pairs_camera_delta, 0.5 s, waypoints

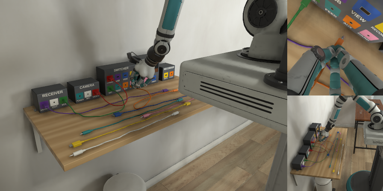R -45 -55 1085, -49 64 59, 84 16 52, 1, tips 0 -6 147, 7 0 150, 3 8 151, -6 9 147, -10 -5 147. Base. Camera 1336, 1 -93 -38

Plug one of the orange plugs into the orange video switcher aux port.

position x=-15 y=-2 z=+18 rotation rx=+0.2 ry=+0.2 rz=+0.3 grip=+44 thumb thumb_x=+0 thumb_y=+30 thumb_z=-24 index index_x=-46 index_y=+13 index_z=-42 middle middle_x=-26 middle_y=-40 middle_z=-42 ring ring_x=+23 ring_y=-32 ring_z=-35 little little_x=+38 little_y=+14 little_z=-36 | base forward=+0 left=+0 turn_left=+0.0
